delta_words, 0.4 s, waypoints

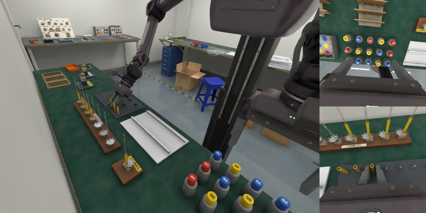R -224 414 633, -53 72 -45, -65 -1 76, 18. L 208 214 168, 0 100 0, -65 0 76, 110. Base. Camera 430, 3 54 84, 100 -6 0

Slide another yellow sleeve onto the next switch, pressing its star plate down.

R up 1 tipaway 0 close 10 L right 0 B500500500
